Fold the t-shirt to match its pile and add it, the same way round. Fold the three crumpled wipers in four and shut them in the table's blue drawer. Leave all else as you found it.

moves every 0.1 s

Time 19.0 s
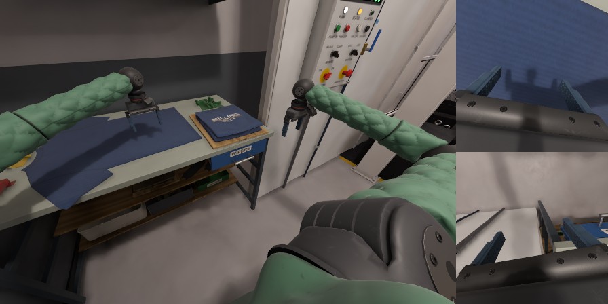C538 R585604426500600500420500439110e665575332 L404592416500600500421500439110e364553297 E463538

R500498499 L500498498
E510500
E534500
E567500
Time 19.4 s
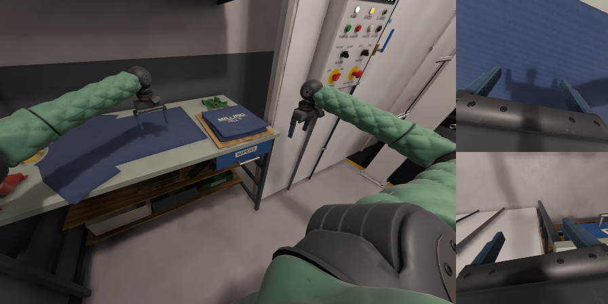C538 R598604420500600500416500445110e672575321 L416592422500600500417500445110e369553306 E467538

E600501
E622501
E629501
E619501
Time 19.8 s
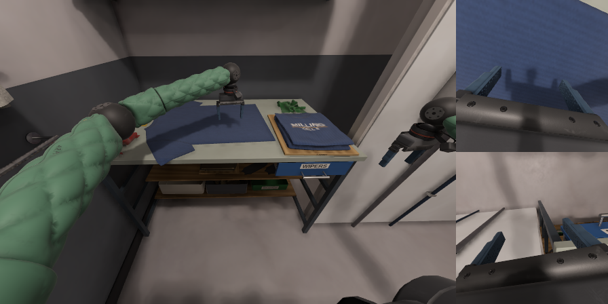C538 R677604352500600500400500491110e695575230 L518592440500600500400500491110e421553360 E495538

E592501
E556500
hold
hold
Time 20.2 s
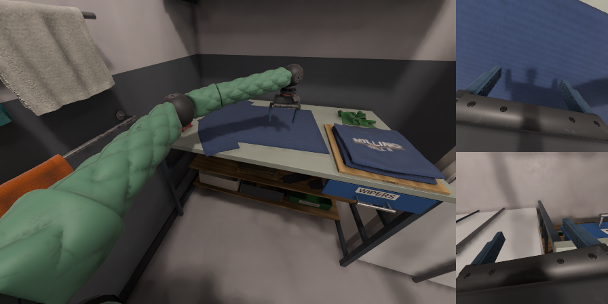C538 R701604306500600500401500516110e689575183 L569592430500600500401500515110e455553376 E509538

hold
hold
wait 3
R499496499 L499496499
R499492499e502491504 L499493499e508497499
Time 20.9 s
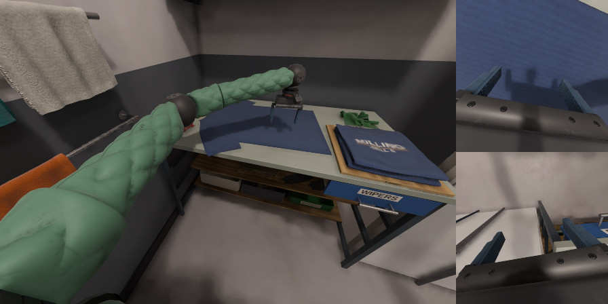C538 R702603304500600500401500517110e689575181 L571591429500600500401500516110e457553377 E510538

R499488499e502486504 L499489499e508492499
R498484499e502481504 L499485499e508488499
R498482499e502480504 L499482499e509486499
R499479499e502479505 L499479499e509484499
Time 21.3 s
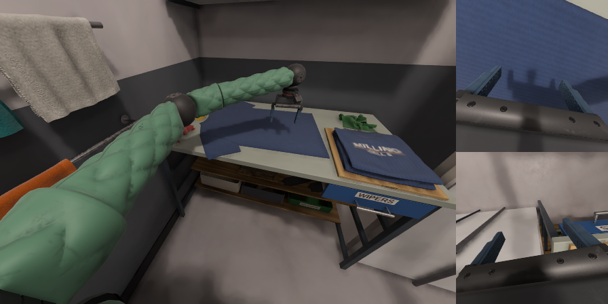C538 R702603304500600500401500517110e689575181 L571591429500600500401500516110e457554377 E510538

R500474500e502477506 L499475499e509481499
R499471500e502474506 L499471499e509478499
R498474499e502473505 L499473499e509479499
R499474499e502472504 L499474499e509478499
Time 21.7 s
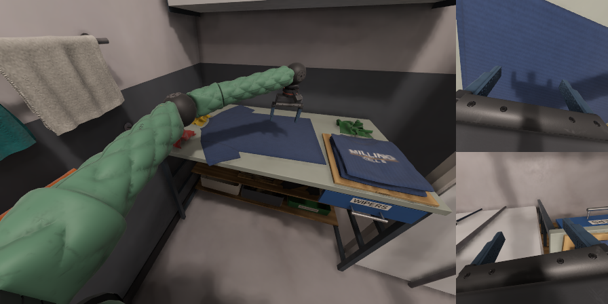C538 R702602304500600500401500517110e689576181 L571590429500600500401500516110e457554377 E510538

R499476499e502472504 L499477499e509479499
R499474499e502472504 L499475500e509478499
R499473499e502472504 L498474499e509478499
R499474499e502473505 L498474499e509479499
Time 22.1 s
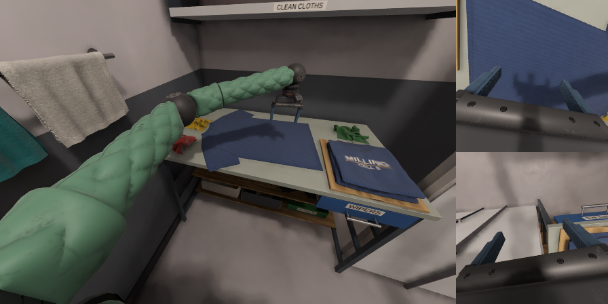C538 R702602304500600500401500517110e689575181 L571591429500600500401500516110e457553377 E510538

R498475499e502473505 L499475499e509479499
R498475499e502472504 L499475499e509479499
R499474499e502471505 L499474499e509478499
R499474499e502472505 L498474499e509478499
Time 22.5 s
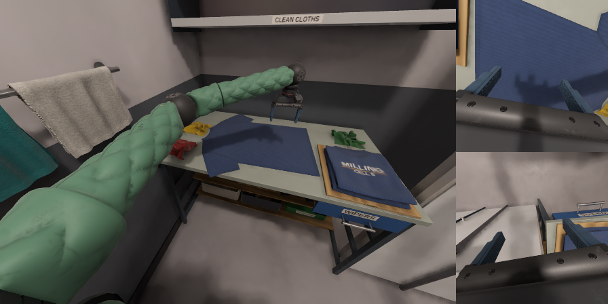C538 R702602304500600500401500517110e689576181 L571590429500600500401500516110e457554377 E510538

R499474499e502472505 L499475499e510478499
R499474499e502472505 L499474499e510478499
R499474499e503471505 L499474499e509477499
R499480499e502476505 L498480499e509483499
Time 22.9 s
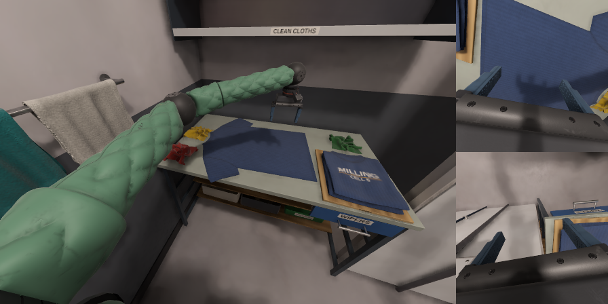C538 R702602303500600500401500517110e689575181 L571590429500600500401500516110e456553377 E510538

R498479500e502477506 L499479499e510484499
R499475500e502473506 L499476499e510481499
R499474499e502471505 L499474499e510477499
R498475498e502472505 L498476498e509478499
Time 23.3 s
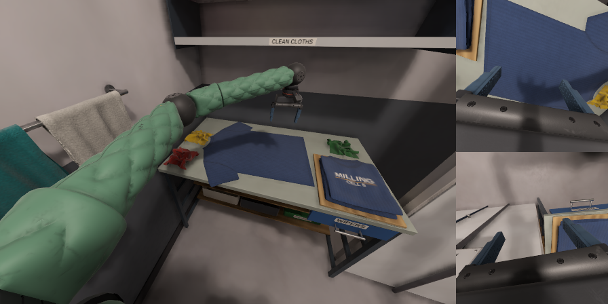C538 R702602303500600500401500517110e688577181 L571591429500600500401500516110e456554376 E510538

R498475499e502472505 L499475498e510479499
R499474499e503471506 L499474499e511479499
R499476499e503473505 L499476499e511480499
R499479499e503477506 L498479499e510483499
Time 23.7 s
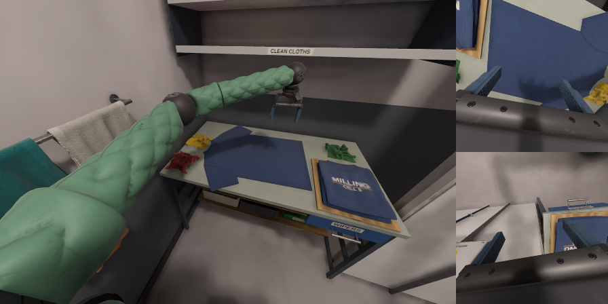C538 R702602303500600500401500517110e689575180 L571590429500600500401500516110e456552377 E510538

R498482499e502480506 L498483499e510486499
R498477500e502476506 L499478499e511482499
R499476499e502472505 L499476499e511480499
R499474499e503471505 L499473499e511478499
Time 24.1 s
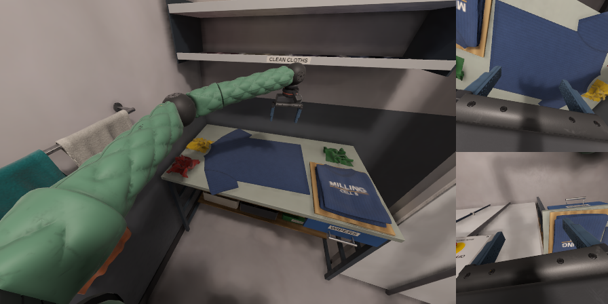C538 R702602303500600500401500517110e688576180 L571591429500600500401500516110e456554376 E510538

R498478498e503474505 L498478498e510481499
R498479499e503477506 L498480499e511483499
R499481499e502479506 L498482499e511486499
R499480500e502475506 L499481499e511483499
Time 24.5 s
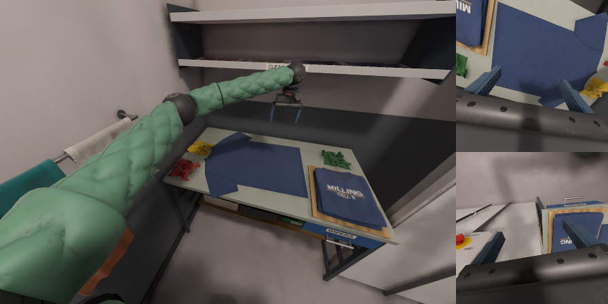C538 R702602303500600500401500517110e688576180 L571590429500600500401500516110e456554376 E510538

R499481499e502472505 L499482499e511482499
R498485499e502477504 L498484499e511485498
R498488499e503482506 L498488498e511490500
R498492499e503489506 L499492498
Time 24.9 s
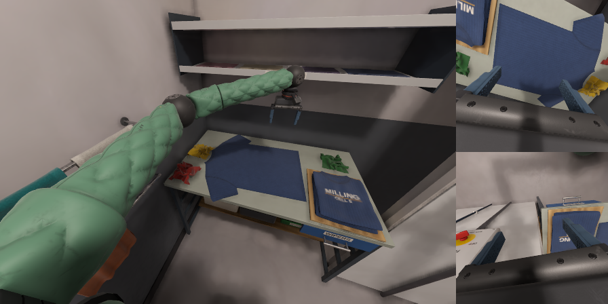C538 R702604303500600500401500517110e688576180 L571593429500600500401500516110e456554377 E510538

R499495499 L499495499
hold
hold
hold
hold
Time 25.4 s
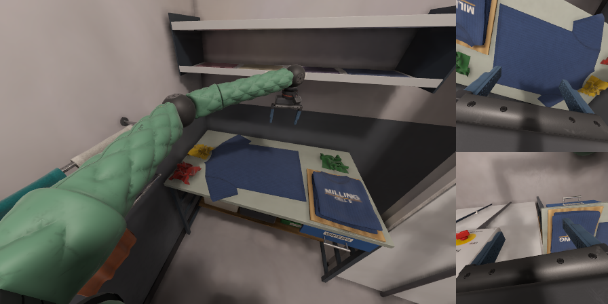C538 R702604303500600500401500517110e688576180 L571592429500600500401500516110e455553376 E510538

E490507
E469521
E446536
E439541
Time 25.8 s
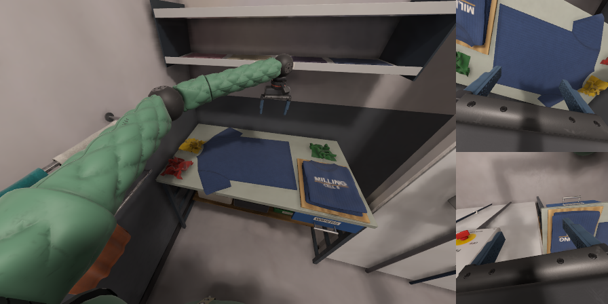C542 R694603322500600500400500507110e692574198 L552591435500600500400500507110e442552372 E505542

E452532
hold
hold
hold
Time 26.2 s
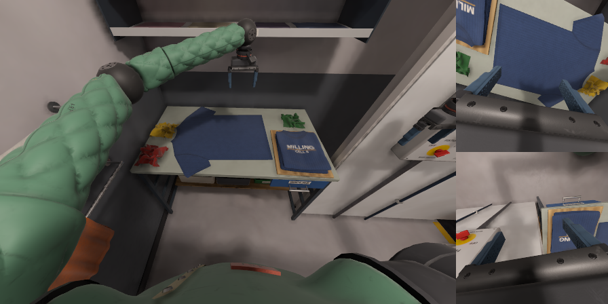C548 R676601354500600500400500491110e695572231 L518589442500600500400500491110e420550361 E495548

hold
hold
hold
R497499499501500500497 L499499498501500500497
R494500501501500500495e501498508 L498501498501500500495
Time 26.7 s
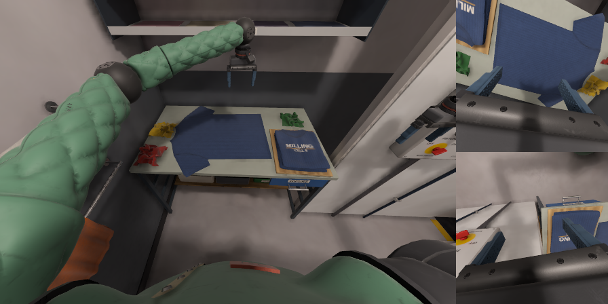C548 R675601354500600500400500491108e695572231 L517589442500600501400500490105e419550361 E495548

R489502503501500500500e501498511 L497504498501500500500
R485503505502500500497 L496506498502500500497
R480506507503500500500 L495508498503501500500
R477508508503501500497 L494511498503501500497
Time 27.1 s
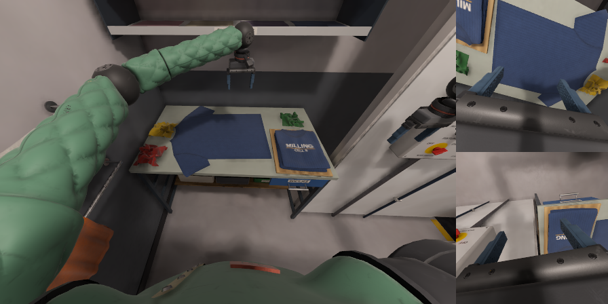C548 R669604357500600503400500491099e695573233 L516592441499600503400500491099e417551361 E495548

R473510510504501500500 L494513497503501500500
R470511511504501500500e501495517 L494515497504500500500
R467513512504500500500e501498519 L493517497505500500500
R464514514505500501495e501494521 L492519497505501500495
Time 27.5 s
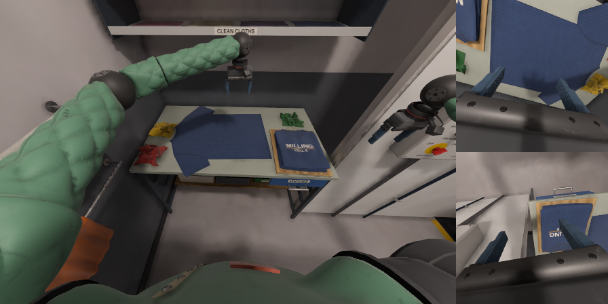C548 R658608362500600508400501492099e695572238 L514599441499600508400500491099e413555360 E495548

R460516516506501501500 L491520497505501500500
R459515517506501500497 L492520496505501500497
R457517516506501500500 L492522496506501500500
R456518517507501501500 L490522496506501500497
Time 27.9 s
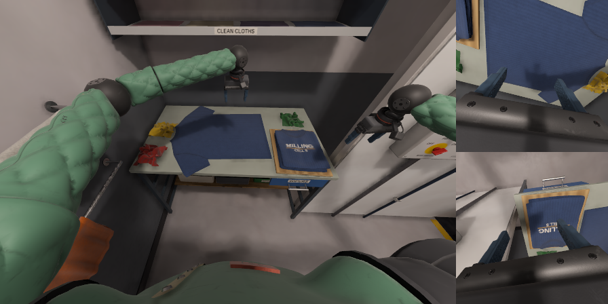C548 R639617370500599517400501494091e696567246 L510609440499598517400500493088e407560358 E495548

R453519518507501501500 L491523496506501500500e493512497
R453519519507500501495 L491524496506501500500
R452519519507500501500 L490525497507501500500
R453519519507501501497 L490525496507501500495
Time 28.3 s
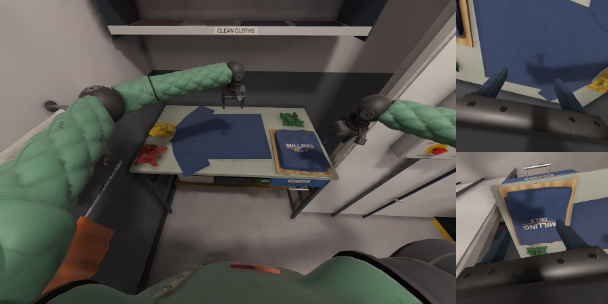C548 R620626378500597526400501495083e695553261 L507620439499597526400500495083e401565356 E495548

R452519519507501501500 L490524496506501500500
R452519519506501501497 L491524496506501500497
R453519519506501500500 L491524496506501500500e496512497
R455518518507501500500 L491523497506501500500e495512496
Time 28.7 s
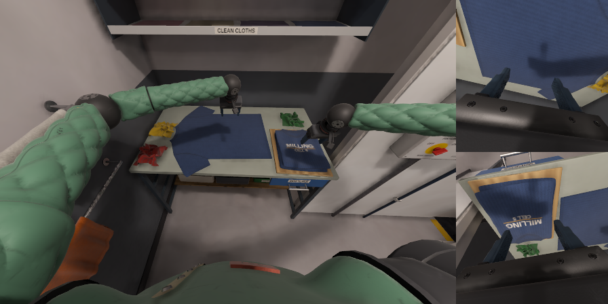C548 R602635386500594534400501497080e688535284 L504631438499594534400500496080e396570353 E495548

R455518518507500501500e464463569 L491522496506501500500
R457518517506500501495e455457572 L492522496506501500495
R460515516505500500500e450460569 L492520497506501500500
R462515514505501500497e450470563 L492519497505501500497
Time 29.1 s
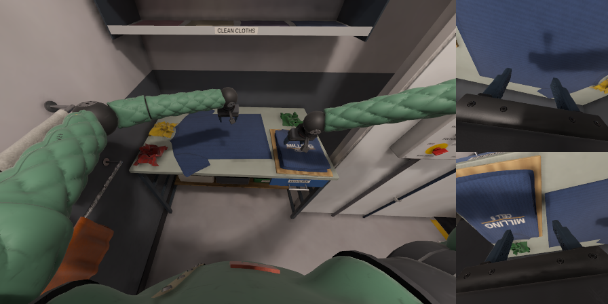C548 R585642394500591542400501498072e672519310 L501641437499591542400501498072e392575351 E495548

R465513513505501501500e452478555 L493517497505501500500
R468512512505500501500e459490546 L494515496505501500497
R473511509504500500500 L495513496504501500500
R476509508503500500495 L495511497503500500500
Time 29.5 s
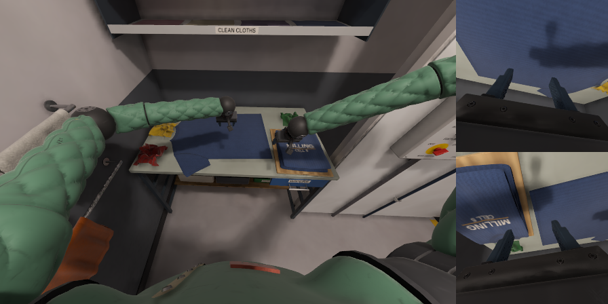C548 R574647398500588547400501498072e658514327 L499647436500588547400500499069e390579348 E495548

R479507508503501500500 L496510498503500500500
R483506506503500500497 L497508498502500500495
R487504504502500500500 L497505498502501500500
R492501501 L498502498
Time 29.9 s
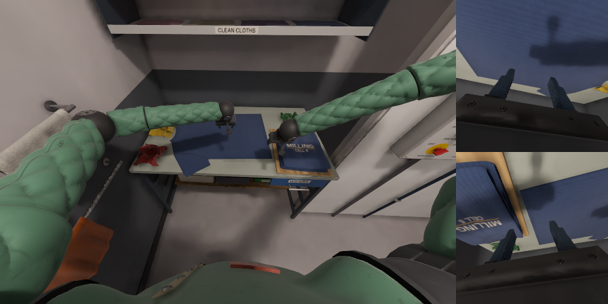C548 R567651401500587550400501499064e652518334 L498651435500587550400500499064e388581347 E495548

R496499500
hold
hold
hold
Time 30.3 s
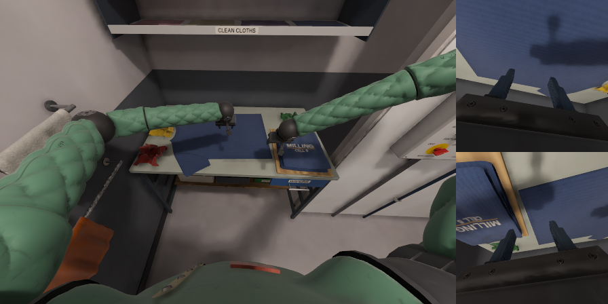C548 R566651402500587550400500499064e652518335 L498651435500587550400500500064e388582347 E495548

hold
L498498499
R498497498 L498497498
L498497498
R499497498
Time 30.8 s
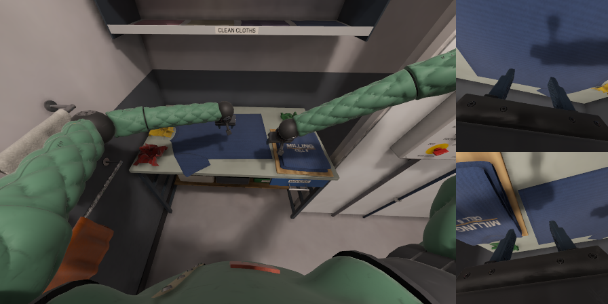C548 R566651402500587550400500499064e651518334 L498651435500587550400500500064e388581347 E495548

hold
hold
hold
R499494499e495498506 L499494499e506497502
R499487498e495492506 L499487498e506490502
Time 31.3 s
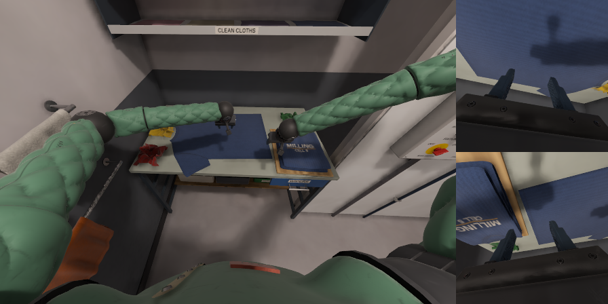C548 R566651402500587550400500499064e652518334 L497651435500587550400500500064e388581347 E495548

R499479498e495483506 L499479498e506482502
R499475498e495479505 L499475498e506480502
R499469499e495475503 L499469499e506478503
R499474498e495479504 L499474499e506482502
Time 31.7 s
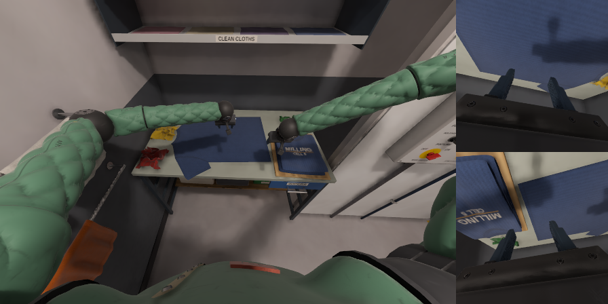C548 R566649401500587550400500499064e652517334 L497649435500587550400500500064e387580347 E495548

R499478499e494481506 L499478499e507484502
R499480499e494482507 L499480499e507484502
R499478499e494481506 L499478499e507483502
R499478498e495481506 L499478499e507483502
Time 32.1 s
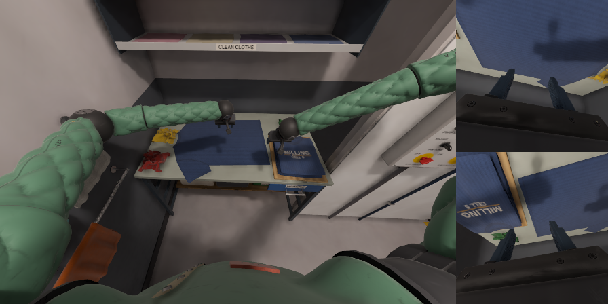C548 R566649401500587550400500499064e652517333 L497649435500587550400500500064e387580347 E495548

R499477498e495480506 L499477498e507482502
R499478498e494481507 L499478498e507481502
R499483499e493485508 L499484498e508485502
Re492493509 L499492499
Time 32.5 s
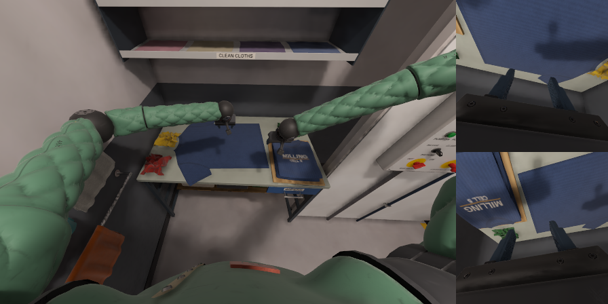C548 R566650401500587550400500499064e652518334 L497650435500587550400500500064e387581347 E495548

hold
hold
hold
hold
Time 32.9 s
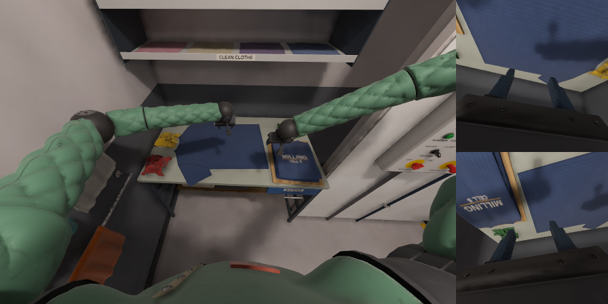C548 R566651401500587550400500499064e651518334 L497651435500587550400500500064e388581347 E495548

hold
R500497497
R501497498
R503497498501501500500
